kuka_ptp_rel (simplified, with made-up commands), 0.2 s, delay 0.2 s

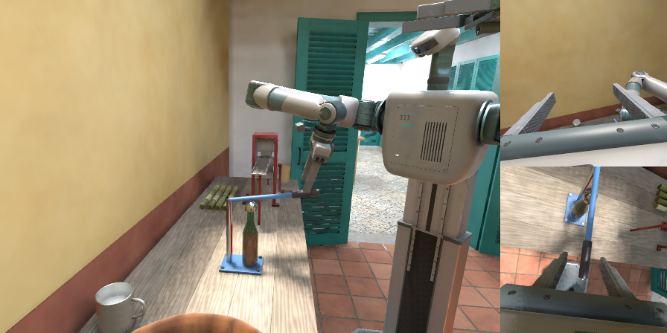R joints 104 40 -101 138 -83 100 139, 407 -239 354, 0 -33 -94, -66 -71 25, 70. L joints 93 46 -29 138 -101 68 50, 453 84 811, 60 -80 -8, -80 -60 1, 128. Torso joints 861. Camera 1174 420 640, -60 -76 -23, -79 62 2

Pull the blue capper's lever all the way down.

END
